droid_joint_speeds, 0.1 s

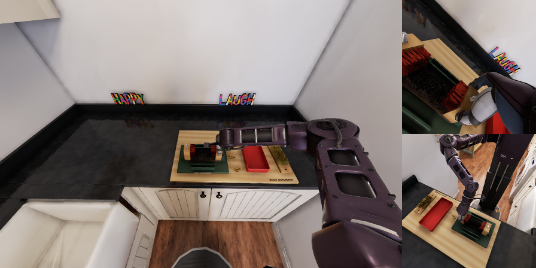R joints 88 38 -114 101 -138 60 -90, 554 -128 103, -1 -1 -100, 100 -10 0, 50, tips 13 11 105, 19 74 108, 5 72 105, -8 34 53, -18 33 48. Torso joints 810. Camera 133 -9 625, 71 -5 -70, -7 -100 0

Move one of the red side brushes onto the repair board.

[0.34, 0.10, 0.10, 0.21, 0.37, 0.19, -0.20, 0.58, 0.000, 0.000, 0.000, 0.000, 0.000, 0.000, 0.000, 0.000, 0.000, 0.000, 0.000, 0.000, 0.000, 0.000, 0.000, 0.000]
